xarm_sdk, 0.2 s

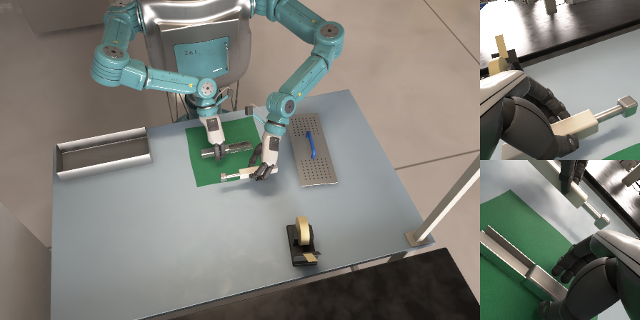R 508 -20 845, -4 2 -100, 100 -1 -4, 38, tips 15 20 124, 22 73 125, 4 73 125. L 654 59 896, 0 -50 -87, -100 0 0, 18, tips 15 -28 124, 21 -62 125, 4 -62 125. Base. Camera 1312 -131 1935, -56 13 -82, 23 97 -1
right.set_servo_cartesian([508.4, -20.2, 844.6, -177.7, -1.1, 89.4])
right.set_gripper_position(334)
right.move_thumb(15.2, 20.4, 124.3)
right.move_index(21.6, 72.9, 125.4)
right.move_middle(3.9, 73.3, 124.9)
left.set_servo_cartesian([654.2, 59.1, 896.4, 179.8, -29.8, -90.2])
left.set_gripper_position(164)
left.move_thumb(14.8, -28.5, 124.1)
left.move_index(21.0, -61.6, 125.3)
left.move_middle(4.0, -62.3, 125.2)
base.move(0.0, 0.0, 0.0)

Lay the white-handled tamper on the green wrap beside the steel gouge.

right.set_servo_cartesian([504.7, -22.0, 871.3, -178.0, -1.1, 91.9])
right.move_thumb(15.3, 20.5, 124.3)
right.move_index(21.6, 73.0, 125.3)
right.move_middle(3.9, 73.4, 124.8)
left.set_servo_cartesian([653.5, 58.7, 897.2, 179.9, -29.8, -90.2])
left.set_gripper_position(34)
left.move_thumb(17.3, -49.4, 117.1)
left.move_index(20.0, -47.8, 120.5)
left.move_middle(4.9, -54.4, 122.1)
